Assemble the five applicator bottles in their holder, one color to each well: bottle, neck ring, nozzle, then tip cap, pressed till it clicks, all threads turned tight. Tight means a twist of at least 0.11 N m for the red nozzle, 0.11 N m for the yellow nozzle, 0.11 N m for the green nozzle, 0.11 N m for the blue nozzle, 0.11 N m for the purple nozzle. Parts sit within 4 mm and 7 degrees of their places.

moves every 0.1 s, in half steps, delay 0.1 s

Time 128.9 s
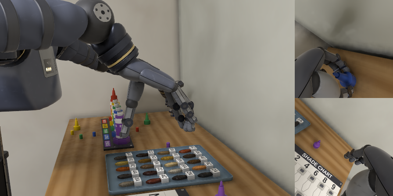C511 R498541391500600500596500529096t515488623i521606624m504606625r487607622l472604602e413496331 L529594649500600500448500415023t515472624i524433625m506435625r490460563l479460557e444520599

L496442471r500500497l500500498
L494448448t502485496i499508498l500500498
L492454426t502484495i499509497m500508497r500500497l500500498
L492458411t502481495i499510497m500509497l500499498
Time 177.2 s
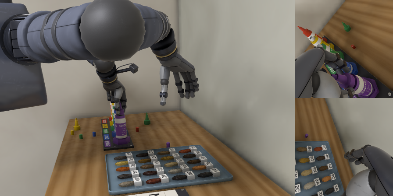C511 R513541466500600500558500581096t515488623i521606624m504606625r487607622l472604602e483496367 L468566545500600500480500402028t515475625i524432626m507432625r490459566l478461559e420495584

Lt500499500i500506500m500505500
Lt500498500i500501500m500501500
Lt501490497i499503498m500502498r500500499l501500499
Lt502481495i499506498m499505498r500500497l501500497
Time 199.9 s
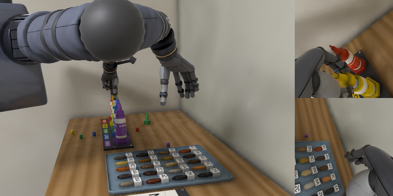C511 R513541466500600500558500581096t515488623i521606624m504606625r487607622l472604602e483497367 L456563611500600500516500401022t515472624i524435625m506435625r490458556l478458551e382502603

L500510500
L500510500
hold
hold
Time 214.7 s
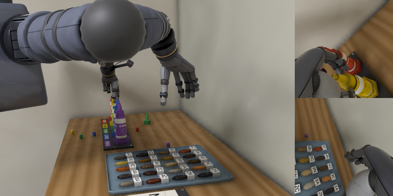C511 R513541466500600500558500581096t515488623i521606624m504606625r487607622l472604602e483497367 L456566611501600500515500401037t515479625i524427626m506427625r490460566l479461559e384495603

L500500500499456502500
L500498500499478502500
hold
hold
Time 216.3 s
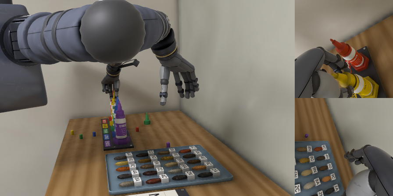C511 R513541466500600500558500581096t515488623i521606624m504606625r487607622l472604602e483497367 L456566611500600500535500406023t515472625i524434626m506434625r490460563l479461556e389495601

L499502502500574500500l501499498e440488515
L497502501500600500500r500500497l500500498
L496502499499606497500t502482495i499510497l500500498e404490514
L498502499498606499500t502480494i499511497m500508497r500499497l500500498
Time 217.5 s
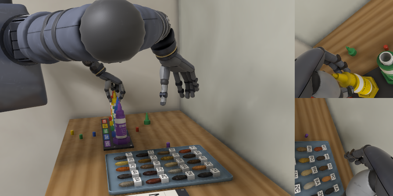C511 R513541466500600500558500581096t515488623i521606624m504606625r487607622l472604602e483497367 L456566611500600500400500490022t515472625i524434626m506435625r490458556l478458551e358490604

L499502502500562500500
L497502501500564500500
L500502500500568500500
L500502500500582500500
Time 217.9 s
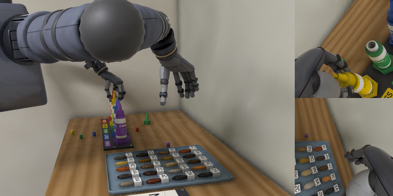C511 R513541466500600500558500581096t515488623i521606624m504606625r487607622l472604602e483497367 L456566612500600500407500536022t516472625i524434626m506435625r490458556l478458551e361498605

L500502500500598500500e574524498
Re500498500 L500502500500606500500
L502502501500608500500
L502504501502608501500
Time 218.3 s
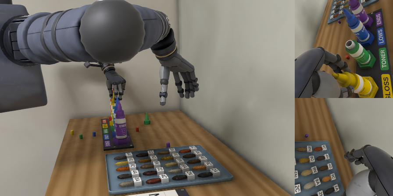C511 R513541466500600500558500581096t515488623i521606624m504606625r487607622l472604602e483496367 L456567612501600499457501590022t515472625i524434626m506435625r490458556l478458551e380502603

L500502500502606501500
L498502499501606503500
L500502500503606503500e602498452
L500502500504596501500
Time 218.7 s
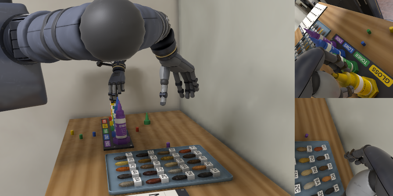C511 R513541466500600500558500581096t515488623i521606624m504606625r487607622l472604602e483497367 L456567611501600499533501594022t515472625i524434626m506435625r490458556l478458551e403504595

L499502502504582501500
L499502504502568501500t500480493r500499500
L499502504502556501500
L499502504504542501500e511488494
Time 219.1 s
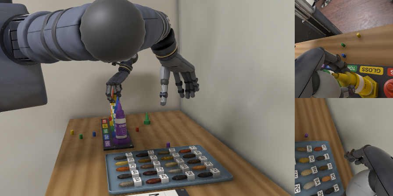C511 R513541466500600500558500581096t515488623i521606624m504606625r487607622l472604602e483497367 L457567611501600498575500566022t519472625i524434626m506436625r490457556l478458551e411503591

L499502504504532501500t495480494i499513496m500506498
L499502504502520501500
L499502504502508501500t492480494
hold
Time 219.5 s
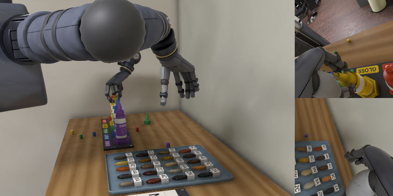C511 R513541466500600500558500581096t515488623i521606624m504606625r487607622l472604602e483497367 L457567611500600499584501554022t520472625i524434626m505437624r490457556l478458551e412502590

hold
Lt495489497i499507498m500503499
L499504504t500499500i500501500m500501500
Lt500501500i500499500m500499500
L499502504t500503500i500497500m500497500
L499498504t499503500i500496500m500495500
L499488504500496500500t498506499i500493499m500492500r500501502l500501501
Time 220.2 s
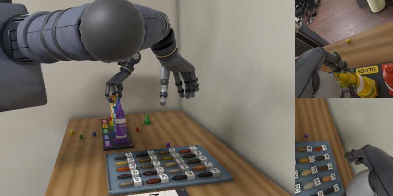C511 R513541466500600500558500581096t515488623i521606624m504606625r487607622l472604602e483497367 L456567611500600500584500554027t521475625i524432626m505435624r490457556l478458551e412502590

L500472500500470500500t496511500i500489500m501486501
L500456500503442499500t496509500i500491500r500502506l501502505
L500440500500428500500t496505500r500501504l501501504e469474520
L499432502500424500500
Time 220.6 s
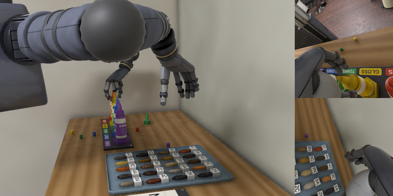C511 R513541466500600500558500581096t515488623i521606624m504606625r487607622l472604602e483497367 L456560611500600500565500576049t517485625i524421626m506421625r490459561l478460555e408499593

L500440504500424500500r500500502l500500502
L503456510500426500500r500500502
L508474523500426500500r500500502l500500502
L513490533500424500500i499501499r500500502e466496515
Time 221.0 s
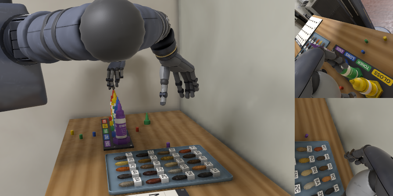C511 R513541466500600500558500581096t515488623i521606624m504606625r487607622l472604602e483497367 L457548613500600500515500599050t515485624i524420626m506420625r490459563l478461557e398495598

L520504548500424500500r500500502l500500502e482502508
L527514562501426498500e497510501
L534526562501426498500l501500501e507518498
L537534559500426500500e507520494
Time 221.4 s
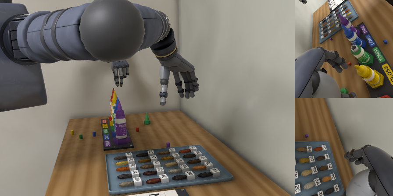C511 R513541466500600500558500581096t515488623i521606624m504606625r487607622l472604602e483496367 L462550624500600500460500592050t515486624i523421625m506420625r490459565l478461559e397497599

L539540549500426500500r500501501
L542540536503426499500
L541542520503426499500
L541542505503426499500e452500518
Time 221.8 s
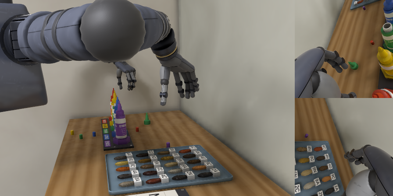C511 R513541466500600500558500581096t515488623i521606624m504606625r487607622l472604602e483497367 L471558633499600500417500556050t515486624i523421625m506420625r490460566l479461559e393501600

L545546489503426499500e460494515
L548548476503426499500e479482509
L545544466500432500500
L540536462501442498500
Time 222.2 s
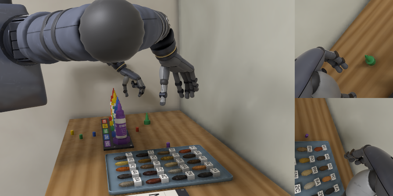C511 R513541466500600500558500581096t515488623i521606624m504606625r487607622l472604602e483496367 L480567631499600500400499504050t515486624i523421625m506420625r490460566l479461559e388497602

L534534462503448499500
L530526467501452498500
L527522470500454500500e561444470
L523520473500456500500
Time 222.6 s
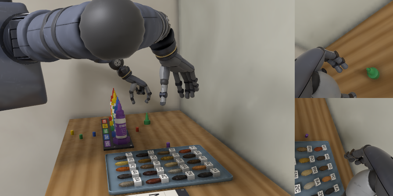C511 R513541466500600500558500581096t515488623i521606624m504606625r487607622l472604602e483496367 L487574624500600500406500467050t515486624i523421625m506420625r490460566l479461559e397488598

L524520471500464500500e561470466
L525522469500472500500e544498476
L517520479500482500500
L507508492
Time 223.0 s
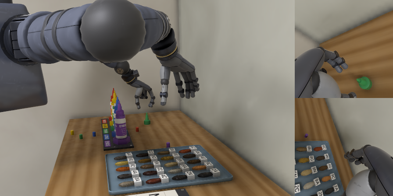C511 R513541466500600500558500581096t515488623i521606624m504606625r487607622l472604602e483497367 L492579617500600500416500446050t515486624i523421625m506420625r490460566l479461559e407485592

hold
hold
L501542498t500497500i500502500m500503500e497544507
L503580497t500495500i500504500m500505500e496582509
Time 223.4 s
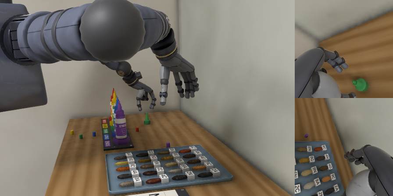C511 R513541466500600500558500581096t515488623i521606624m504606625r487607622l472604602e483497367 L493579617500600501417501445050t515485624i523421625m506420625r490460566l479461559e407488593

Re499500502 L500582500i500504500m500505500e498584506
L501554503t500496500i500504500m500505500e493556502
L497530501t499496500i500504500m500505500e495536502
L498516499t499496500i500504500m500505500e497524501
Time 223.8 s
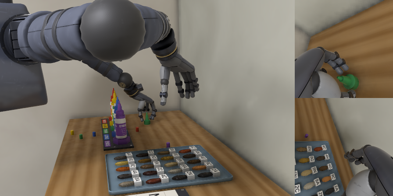C511 R513541466500600500558500581096t515488623i521606624m504606625r487607622l472604602e483497367 L493595617500600500417500445039t516480624i523426625m506427625r490460566l479461559e407502593

L500506500t500496500i500504500m500505500e493514502
Lt500496500i500504500m500505500e492514503
Lt500496500i501504500m501505500
Lt500496500i501504500m501505500
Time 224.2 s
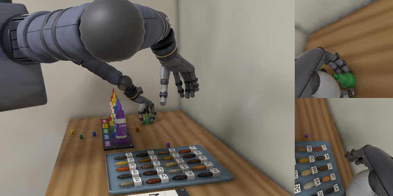C511 R513541466500600500558500581096t515488623i521606624m504606625r487607622l472604602e483497367 L493596617500600500417500444028t515476624i523431625m506433625r490460566l479461559e406504594

Lt500498500i500504500m500505500
Li500499500m500501499
L499496497500496500500t501490498i499502500m499504498r500500499l500500499
L493466495498482499500t502481494i499506498m500508496r500500497l500500497e487486510
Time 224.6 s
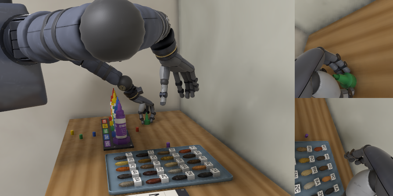C511 R513541466500600500558500581096t515488623i521606624m504606625r487607622l472604602e483497367 L493596617500600500417500444026t515475625i524433625m506435626r490460566l479461559e406504594

L487432490500466500500t502476492i498511497m499511495e475466516
L471410480500458500500t501478493m500512495r500500497e469450520
L458408464500456500500i498512496r500500497l501499498e468440516
L446412456500456500500i499512497l501499498e467440513
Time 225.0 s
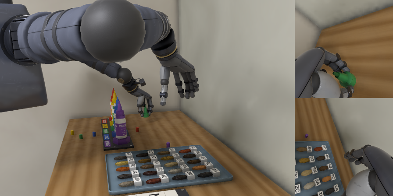C511 R513541466500600500558500581096t515488623i521606624m504606625r487607622l472604602e483497367 L489581613500600500433500425022t516472624i523433625m506436625r490460563l479460557e399494598

L439422448499456502500r500500497l501499498e471444508
L431432445499456502500r500500497l500500498e474452505
L426442441499456502500e478458502
L423452438499456502500r500499497l500500498e483464500
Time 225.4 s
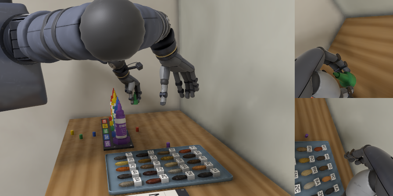C511 R513541466500600500558500581096t515488623i521606624m504606625r487607622l472604602e483497367 L475565602501600501461501408022t515472624i524434625m507436625r490460560l479460554e392484599

L425462439499456504500
L438484450499456504500
L456504464499460502500r500499499l500499499
L478510481499474502500
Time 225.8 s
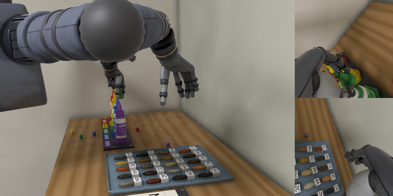C511 R513541466500600500558500581096t515488623i521606624m504606625r487607622l472604602e483497367 L461559591501600501492501400022t515472624i524434625m507436625r490459557l479459552e392481599

Lt501482494i498509497m499510496r500499499l500499499
L498502499t501484496i498508498m499509497r500499499
Lt501485496
Lr499498499
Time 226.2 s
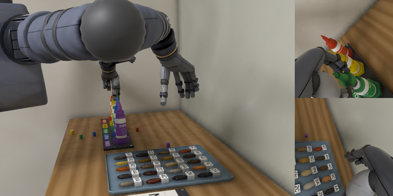C511 R513541466500600500558500581096t515488623i521606624m504606625r487607622l472604602e483497367 L460560589500600501500501400023t515473624i524434625m506436625r490458556l478458551e393482598

Lm500508497
L500504500
L500508500
L501510498
